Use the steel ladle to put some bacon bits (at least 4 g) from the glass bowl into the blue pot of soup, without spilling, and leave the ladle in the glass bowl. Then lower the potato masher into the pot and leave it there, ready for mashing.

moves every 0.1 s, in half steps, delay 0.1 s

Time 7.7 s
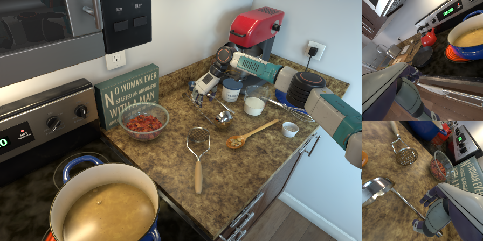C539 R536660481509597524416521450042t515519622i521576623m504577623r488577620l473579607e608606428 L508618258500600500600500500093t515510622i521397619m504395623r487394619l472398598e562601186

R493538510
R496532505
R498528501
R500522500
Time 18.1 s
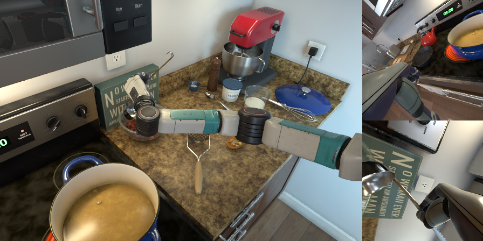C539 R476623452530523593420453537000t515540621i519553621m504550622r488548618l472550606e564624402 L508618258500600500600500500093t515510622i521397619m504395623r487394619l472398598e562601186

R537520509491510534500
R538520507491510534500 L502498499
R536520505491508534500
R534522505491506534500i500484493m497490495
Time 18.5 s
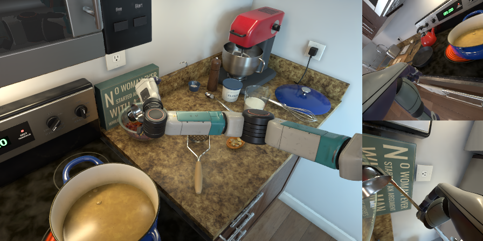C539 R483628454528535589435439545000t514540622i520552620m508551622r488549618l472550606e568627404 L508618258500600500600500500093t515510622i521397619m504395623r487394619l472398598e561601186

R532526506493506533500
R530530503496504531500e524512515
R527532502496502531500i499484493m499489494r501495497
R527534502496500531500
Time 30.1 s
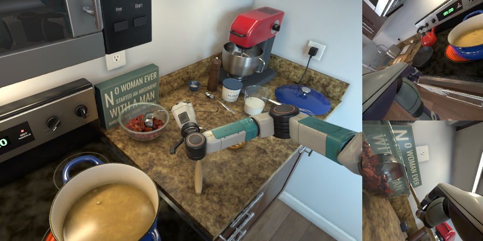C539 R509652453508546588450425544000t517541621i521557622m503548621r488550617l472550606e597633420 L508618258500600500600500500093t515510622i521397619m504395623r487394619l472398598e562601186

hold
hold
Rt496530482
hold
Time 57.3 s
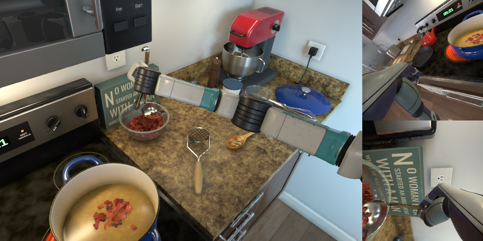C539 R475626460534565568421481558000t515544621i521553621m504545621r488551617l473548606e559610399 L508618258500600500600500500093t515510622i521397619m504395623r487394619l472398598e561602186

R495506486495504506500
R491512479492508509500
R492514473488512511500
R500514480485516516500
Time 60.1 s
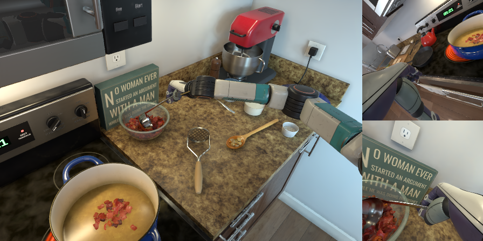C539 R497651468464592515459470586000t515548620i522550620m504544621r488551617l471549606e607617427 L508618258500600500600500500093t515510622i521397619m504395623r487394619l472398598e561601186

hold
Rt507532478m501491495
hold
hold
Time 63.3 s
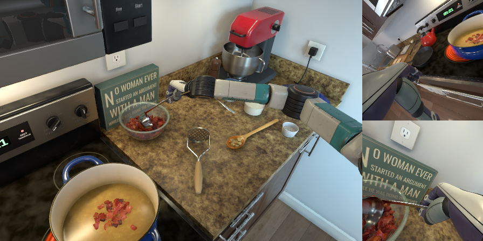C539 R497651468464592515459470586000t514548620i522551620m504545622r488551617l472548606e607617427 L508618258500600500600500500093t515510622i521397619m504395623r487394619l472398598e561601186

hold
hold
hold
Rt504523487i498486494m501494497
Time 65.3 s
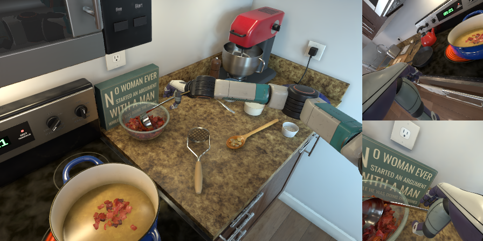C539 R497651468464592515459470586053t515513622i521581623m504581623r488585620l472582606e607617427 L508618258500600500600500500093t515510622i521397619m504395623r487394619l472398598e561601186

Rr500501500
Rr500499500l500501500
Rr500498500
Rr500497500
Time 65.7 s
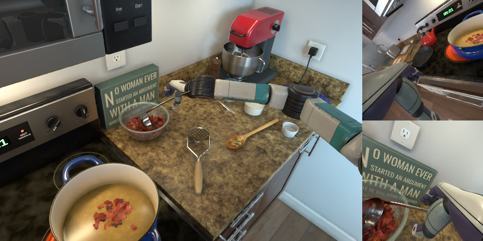C539 R497651468464592515459470586054t515513622i521582623m504582623r488586620l472584606e607617427 L508618258500600500600500500093t515510622i521397619m504395623r487394619l472398598e561601186

hold
R502498499r500498500
R503494498
R504490499
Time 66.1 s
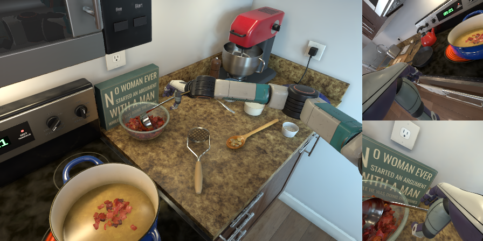C539 R497651468464592515459470586054t515513622i521583623m504582623r488583620l472584606e607617427 L508618258500600500600500500093t515510622i521397619m504395623r487394619l472398598e561601186

R508482497
R509476496
R512472496
R512468496
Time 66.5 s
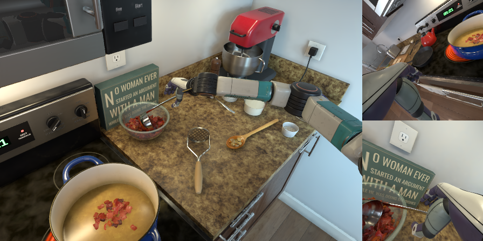C539 R499646467464592515459470586054t515513622i521583623m504582623r488583620l472584606e609614428 L508618258500600500600500500093t515510622i521397619m504395623r487394619l472398598e561601186

R511462492
R513454488
R515444486
R514438485
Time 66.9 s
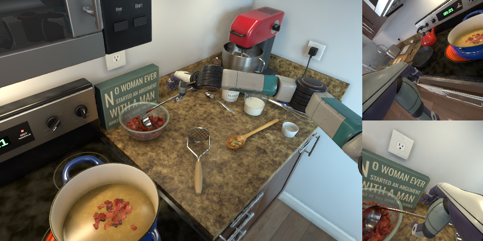C539 R502638465464592515459470586054t515513622i521583623m504582623r488583620l472584606e611610428 L508618258500600500600500500093t515510622i521397619m504395623r487394619l472398598e561601186

R512440483
R512446486
R510460490
R506474495
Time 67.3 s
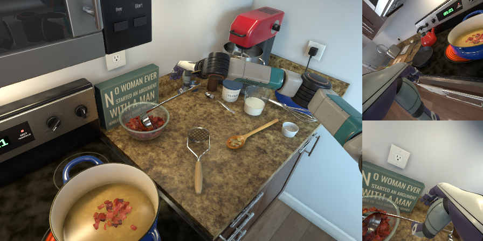C539 R504625462464592515459470586054t515513622i521583623m504582623r488583620l472584606e613606429 L508618258500600500600500500093t515510622i521397619m504395623r487394619l472398598e561601186

R502488496
hold
hold
hold
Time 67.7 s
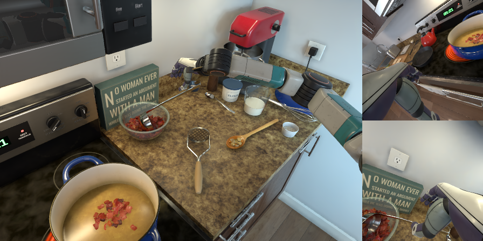C539 R505624461464592515459470586054t515513622i521583623m504582623r488583620l472584606e613606429 L508618258500600500600500500093t515510622i521397619m504395623r487394619l472398598e561601186

hold
hold
hold
hold
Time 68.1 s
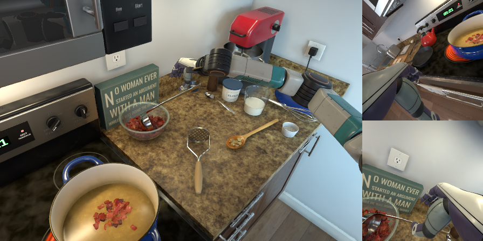C539 R505624462464592515459470586054t515513622i521583623m504582623r488583620l472584606e613606429 L508618258500600500600500500093t515510622i521397619m504395623r487394619l472398598e561601186

hold
R502500499
R503500490502496499500
R506500478504492495500
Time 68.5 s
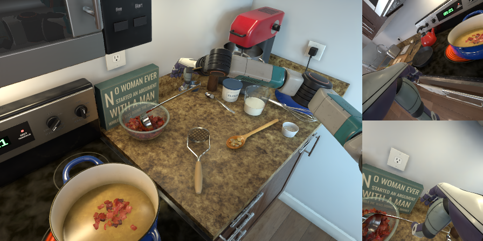C539 R505624461464592515458470585054t515513622i521583623m504582623r488583620l472584606e614606429 L508618258500600500600500500093t515510622i521397619m504395623r487394619l472398598e561601186

R513502460507484490500
R516502442509478486500
R521504429510474483500
R524506422508470481500
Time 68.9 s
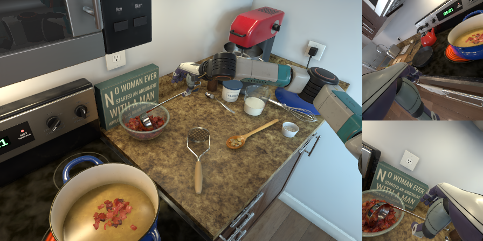C539 R509625449471594517443469576054t515513622i521583623m504582623r488583620l472584606e619600429 L508618258500600500600500500093t515510622i521397619m504395623r487394619l472398598e561601186

R522508420510470480500
R519512416510470480500
R520520410510470480500
R521528409510470480500
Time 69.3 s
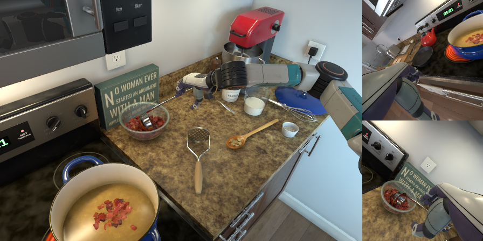C539 R513627433480596518425473561054t515513622i521583623m504582623r488583620l472584606e622597429 L508618258500600500600500500093t515510622i521397619m504395623r487394619l472398598e561601186

R523538405510470480500
R522544400510470480500
R525546401510470480500
R525548401510470480500
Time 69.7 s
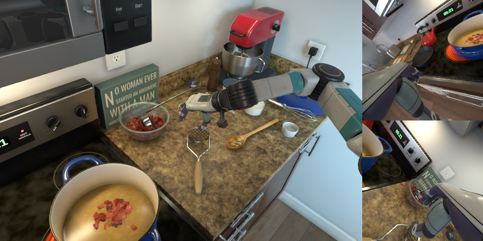C539 R519637410491597524409482537054t515513622i521583623m504582623r488583620l472584606e619600429 L508618258500600500600500500093t515510622i521397619m504395623r487394619l472398598e561602186

R524548399509470478500
R521546399510470480500e447568490
R520542407510472480500e444564485
R520538417510476483500
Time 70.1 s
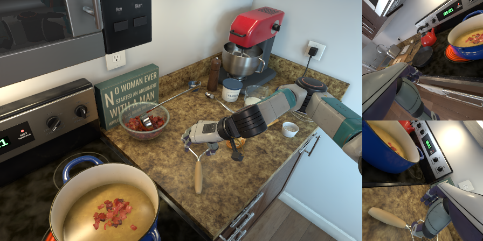C539 R524647389499595531401494515054t515513622i521583623m504582623r488583620l472584606e608614427 L508618258500600500600500500093t515510622i521397619m504395623r487394619l472398598e561601186

R514528439506482488500
R508518461502488493500
R504508482502494496500
hold
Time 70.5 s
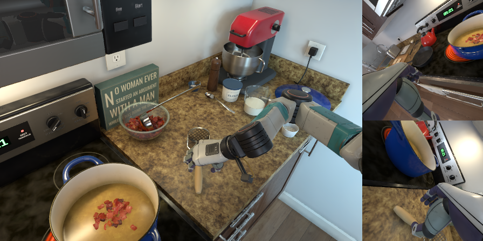C539 R526652379501594534400500505054t515513622i521583623m504582623r488583620l472584606e603620425 L508618258500600500600500500093t515510622i521397619m504395623r487394619l472398598e561601186

hold
hold
R502506503
R502516506
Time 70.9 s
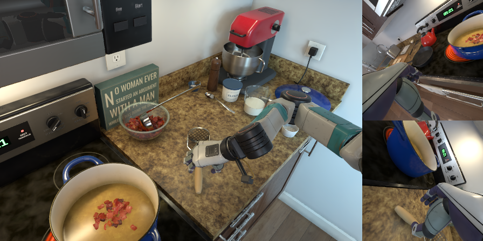C539 R526652379502594534400500505054t515513622i521583623m504582623r488583620l472584606e602621425 L508618258500600500600500500093t515510622i521397619m504395623r487394619l472398598e561601186

R503532510
R503544518
R503552520
R505552519
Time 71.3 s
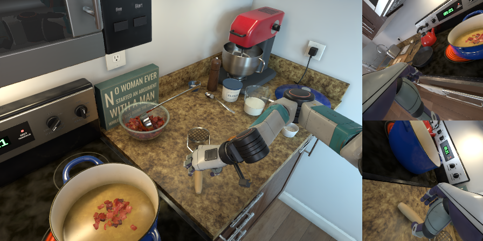C539 R527662383502594534400500505054t515513622i521583623m504582623r488583620l472584606e607620426 L508618258500600500600500500093t515510622i521397619m504395623r487394619l472398598e561601186

R505548516
R502540513
R501530512
R502522509
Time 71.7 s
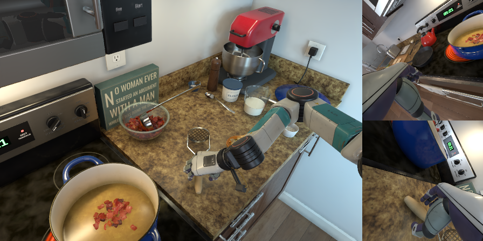C539 R527670386502594534400500505054t515513622i521583623m504582623r488583620l472584606e609619427 L508618258500600500600500500093t515510622i521397619m504395623r487394619l472398598e561601186

R502516506
R501510504
hold
R500500500
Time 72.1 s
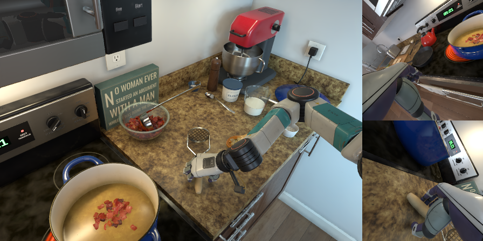C539 R527673387502594534400500505054t515513622i521583623m504582623r488583620l472584606e610619427 L508618258500600500600500500093t515510622i521397619m504395623r487394619l472398598e561601186

hold
hold
Rt500501500i500497500m500498500r500498500l500498500
Rt500504500i500494500m500495500r500495500l500495501
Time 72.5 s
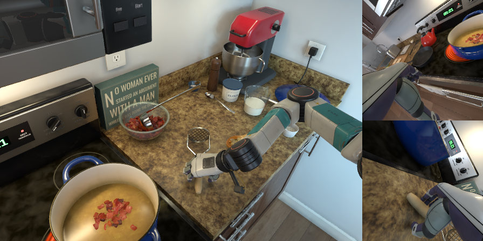C539 R527673387502594534400500505054t515513622i521582623m504582623r488583620l472584606e610619427 L508618258500600500600500500093t515510622i521397619m504395623r487394619l472398598e561601186

Ri500494500m500495500l500497501
Rt500504500i500494500m500495500r500495500l500501500
R500500500i500495500m500495500r500495500l500499500 L500500500
Ri500495500m500495500r500495500l500496501 L498500501
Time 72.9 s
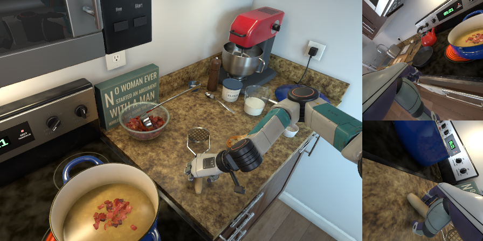C539 R527673387502594534400500505044t515517622i521576623m504576623r488577620l472582606e610619427 L508618258500600500600500500093t515510622i521397619m504395623r487394619l472398598e562601186

R501500502t500502500i500495500m500495500r500495500l500497501
Rt500503500i500495500m500495500r500495500
Rt500504500i500495500m500495500r500495500l500496501
R502500499t500504500i500495500m500495500r500495500l500495501
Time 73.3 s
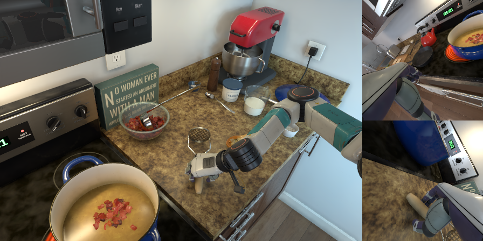C539 R527673387502594534400500505036t515519622i521571623m504570623r488571620l472578607e610619427 L508618258500600500600500500093t515510622i521397619m504395623r487394619l472398598e561602186

Rt500505500i500494500m500495500r500495500l500495501
Rt500505500i500494500m500495500r500495500l500495500
Rt500505500i500494499m500495500r500495500
R500500500t499499500i500493499m500495500r500494500l500497500
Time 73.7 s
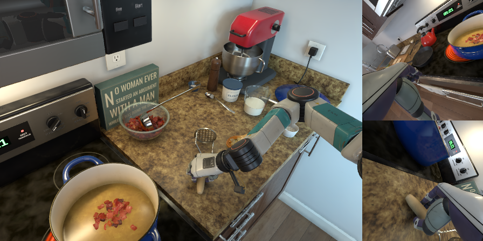C539 R527673387502594534400500505025t516525622i521565623m504564623r488565620l472571608e610619427 L508618258500600500600500500093t515510622i521397619m504395623r487394619l472398598e561602186

Ri500499500m500495500r500495500l500495500
Rt500502499i500501500m500499499r500495500l500493500
Rt501519495i500496499m500497498l501491500
Rt503533487i500487496m500494496l501493500
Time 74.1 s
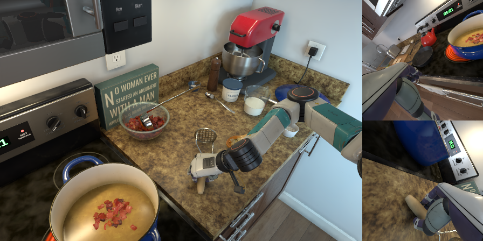C539 R527673387502594534400500505023t515524622i521562623m504561623r488559620l472565608e610619427 L508618258500600500600500500093t515510622i521397619m504395623r487394619l472398598e562602186

Rt505540481i499480493m501489495r500493497
Rt504536482i499479493m501488495
Rt504536483i499478493m501487495r501491497l500499500
Rt502536482r501494498
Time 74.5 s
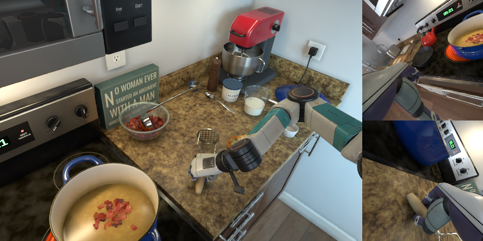C539 R527673387502594534400500505018t517529621i520562622m504561622r487558619l473560608e610619427 L508618258500600500600500500093t515510622i521397619m504395623r487394619l472398598e562602186

hold
hold
hold
hold
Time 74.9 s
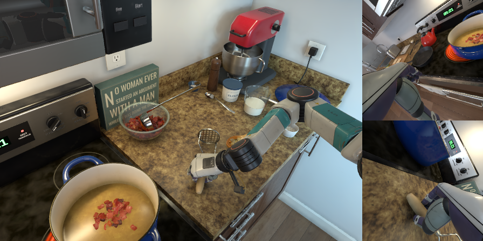C539 R527673387502594534400500505018t517527622i520561622m505560622r487557619l473559608e610619427 L508618258500600500600500500093t515510622i521397619m504395623r487394619l472398598e562602186

Ri500480493m500490496r501495498
hold
R500498500498500501500
R498492501495502504500
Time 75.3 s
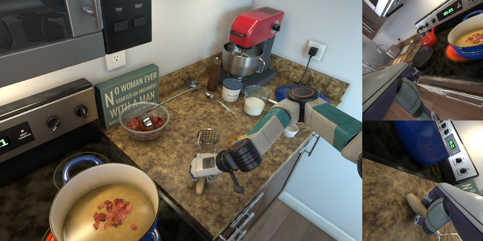C539 R527673387502594534400500505018t517528622i521561622m504560623r488557619l473559608e610619427 L508618258500600500600500500093t515510622i521397619m504395623r487394619l472398598e562602186

R497482502491504504500
R494466505484506509500
R490452507478508514500t500537481
R490442510473508518500
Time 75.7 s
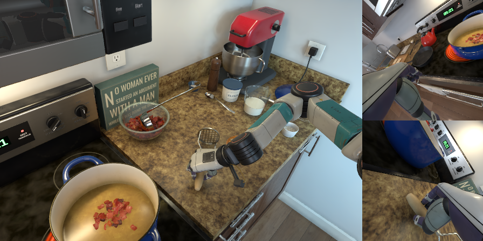C539 R526668387498597525400496509018t517528622i521561622m504560623r488557619l473559608e612615428 L508618258500600500600500500093t515510622i521397619m504395623r487394619l472398598e561602186

R488438511472510519500
R488436514470510520500
R486436515469510519500
R490434517469510519500
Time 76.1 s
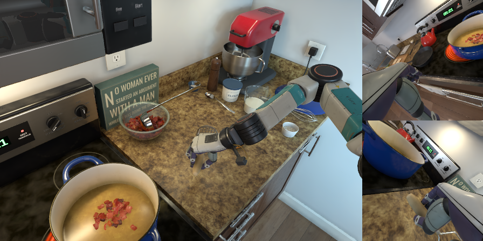C539 R523655389485599504403485518018t516528622i521561622m504560623r488558619l473559608e620599429 L508618258500600500600500500093t515510622i521397619m504395623r487394619l472398598e561602186

R492432519470512520500
R492430519470512520500
R492430519470510520500
R492428519470510520500 L501498502
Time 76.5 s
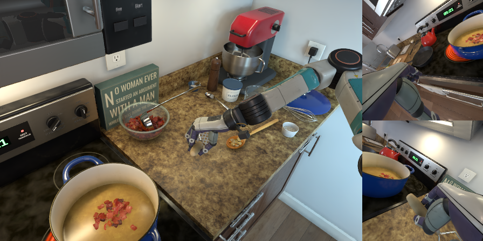C539 R519638393469593481409476532018t516528622i521561622m504560623r488558619l473559608e631583427 L508618258500600500600500500093t515510622i521397619m504395623r487394619l472398598e562602186

R490424517469510519500
R488420514470512517500
R486416511472512519500
R486416511470510520500
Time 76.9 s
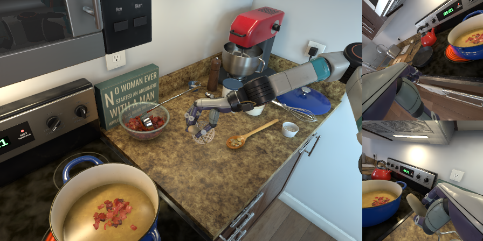C539 R517623395456583466414473544018t516528622i521561622m504560623r488558619l473559608e636579425 L508618258500600500600500500093t515510622i521397619m504395623r487394619l472398598e561601186

R486416511470510520500
R486418508470510520500
R482422506470512520500
R476430495469512519500
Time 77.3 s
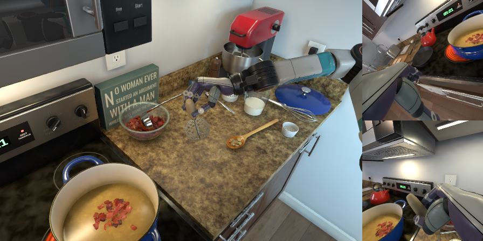C539 R513605397442566453423472557018t516528622i521561622m504560623r488558619l473559608e640580425 L508618258500600500600500500093t515510622i521397619m504395623r487394619l472398598e561601186

R469440486470510517500
R462452476472510519500
R456462468470512520500
R452466463470512520500
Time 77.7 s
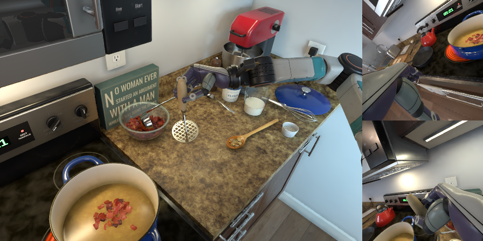C539 R504591392428543445433478570018t516528622i521561622m504560623r488558619l473559608e630592429 L508618258500600500600500500093t515510622i521397619m504395623r487394619l472398598e561601186

R451468459472510519500
R448474451475508517500
R443482445480508513500
R438494434489506508500
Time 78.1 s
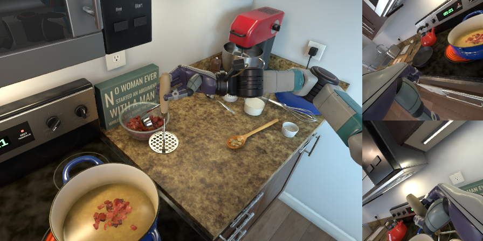C539 R493585383421525443439483577018t516528622i521561622m504560623r488558619l473559608e617601429 L508618258500600500600500500093t515510622i521397619m504395623r487394619l472398598e561601186

R434502427495502504500
R434506422e389550459
R432508421e391540449
R435512421e399532443
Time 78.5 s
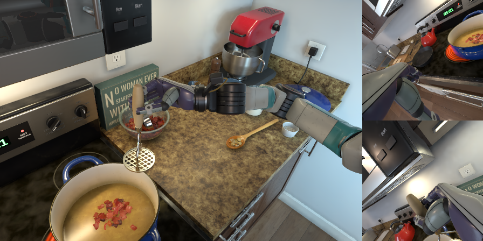C539 R477586365420521444441485579018t516528622i521561622m504560623r488558619l473559608e586616420 L508618258500600500600500500093t515510622i521397619m504395623r487394619l472398598e561601186

R439518426
R450530440
R461544452t500537482m501489495r501493497
R472552466
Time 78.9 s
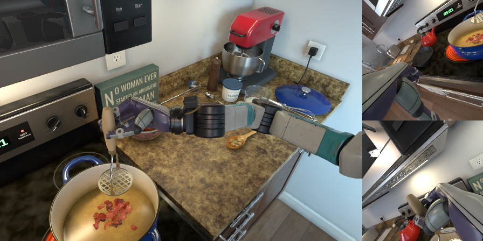C539 R466592352420521444440485579018t516528622i521561622m504560623r488558619l473559608e574621411 L508618258500600500600500500093t515510622i521397619m504395623r487394619l472398598e561601186

R479554476
R488542484
R494526492e499510496
R499510496
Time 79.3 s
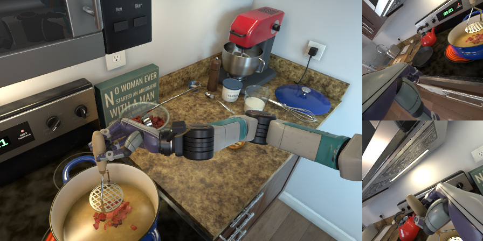C539 R462602347420521444441485579018t515528622i521561622m505560623r488559619l473559608e570628406 L508618258500600500600500500093t515510622i521397619m504395623r487394619l472398598e561602186

R502502499
hold
hold
L500500500
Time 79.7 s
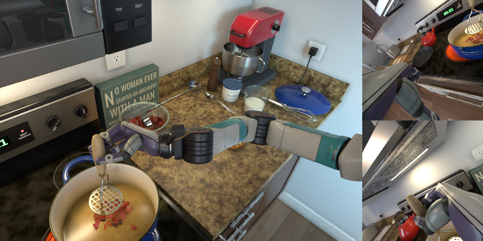C539 R462603346420521444440485579018t515528622i521561622m505560623r488559619l473559608e570629405 L509618258500600500600500500093t515510622i521397619m504395623r487394619l472398598e562602186

L498500501
R500498503
R501498504
R500498503
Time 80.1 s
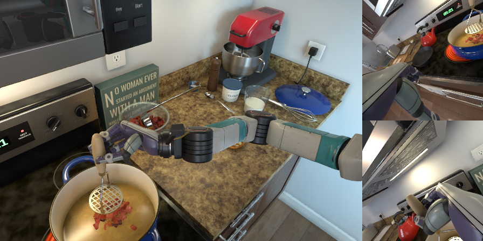C539 R462603347420521444441485579018t515528622i521561622m505560623r488559619l473559608e570628406 L508618258500600500600500500093t515510622i521397619m504395623r487394619l472398598e561602186

hold
R500498497
hold
R502500496
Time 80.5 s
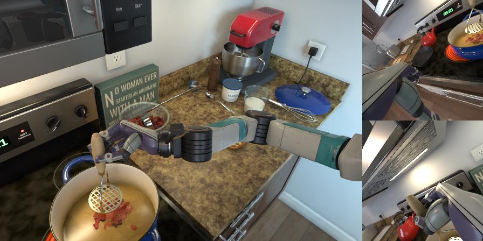C539 R461603348420521444441485579018t515528622i521561622m505560623r488559619l473559608e570628406 L508618258500600500600500500093t515510622i521397619m504395623r487394619l472398598e561602186

R506506491t502537482
R508514481498500497500 L500500500
R509522468496502495500
R510530460495502496500
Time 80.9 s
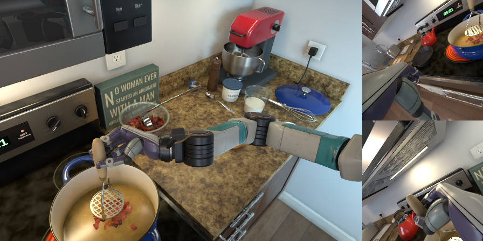C539 R463606344420521444441487580018t515528622i521561622m505560623r488558619l473559608e569631404 L508618258500600500600500500093t515510622i521397619m504395623r487394619l472398598e561602186

R510536457495502496500e490520480
R511538464496502495500
R509538476498500497500
R505540486498500497500
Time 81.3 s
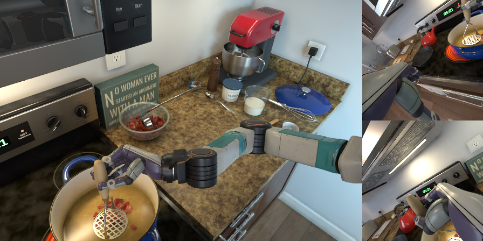C539 R465614336420522444441491580018t515528622i521561622m505560623r488558619l473559608e568635400 L508618258500600500600500500093t515510622i521397619m504395623r487394619l472398598e561601186

R502534493
R503528500
R501524502
R500518500
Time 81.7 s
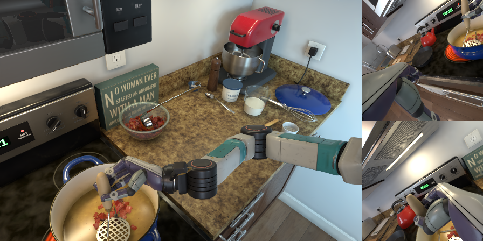C539 R465621336420522444441492581018t515528622i521561622m505560623r488558619l473559608e570639399 L508618258500600500600500500093t515510622i521397619m504395623r487394619l472398598e561602186

R500512497
R500506497
R500502500
hold
